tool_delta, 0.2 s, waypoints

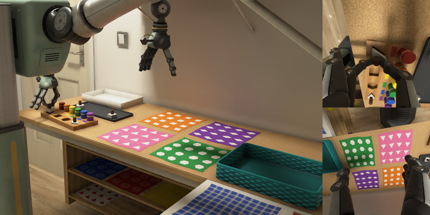R -4 262 1432, -1 100 0, -77 0 64, 126, tips 0 -75 145, 23 74 147, 0 74 147, -23 74 147. L -554 523 1797, -1 100 -1, 67 1 74, 11, tips 0 16 144, 23 -87 141, 0 -13 146, -23 -86 142. Base. Camera 1373, 1 28 96, 100 -3 0

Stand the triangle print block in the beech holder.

R500500500501500499500 L500500504500500500489t500492497i500499500m500511496r500500500
